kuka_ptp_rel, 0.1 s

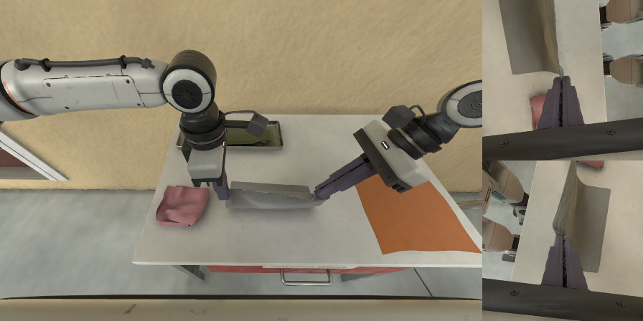R joints 100 74 -105 122 116 -64 -49, 352 -188 953, -7 53 -84, 100 1 -7, 2. L joints 91 27 -89 114 97 -86 -3, 348 41 947, -8 -9 -99, -100 1 8, 2. Torso joints 366. Base. Head 0 52. Camera 145 0 1328, 62 0 -79, 0 -100 0

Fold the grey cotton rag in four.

R: PTP_REL {A1 -0.93, A2 -0.03, A3 -0.36, A4 0.12, A5 0.53, A6 -0.48, A7 -0.16}
R: GRIP(0.0)
L: PTP_REL {A1 -0.92, A2 0.09, A3 -0.14, A4 0.49, A5 0.68, A6 0.16, A7 0.29}
L: GRIP(0.7)
